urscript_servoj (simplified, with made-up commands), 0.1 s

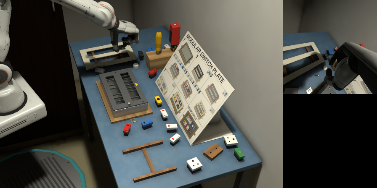R joints 9 13 116 36 23 -63, 645 -23 136, 1 1 -100, 98 21 2, 4, tips 24 48 155, 25 85 157, 9 61 106, -14 57 94, -30 56 85. Torso joints 496. Base. Camera -160 -1231 1155, 45 59 -67, 79 -61 -1
servoj([0.1611, 0.2245, 2.0245, 0.6234, 0.4036, -1.0925])
rq_move(247)
set_thumb([0.024, 0.048, 0.155])
set_index([0.025, 0.085, 0.157])
set_middle([0.009, 0.061, 0.106])
set_ring([-0.014, 0.057, 0.094])
set_little([-0.030, 0.056, 0.085])
set_torso([0.496])
set_base([0.000, 0.000, 0.0000])

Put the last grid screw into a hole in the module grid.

servoj([0.1786, 0.2615, 2.0289, 0.7809, 0.4150, -1.3195])
set_thumb([0.024, 0.048, 0.154])
set_middle([0.009, 0.062, 0.106])
set_little([-0.030, 0.056, 0.084])
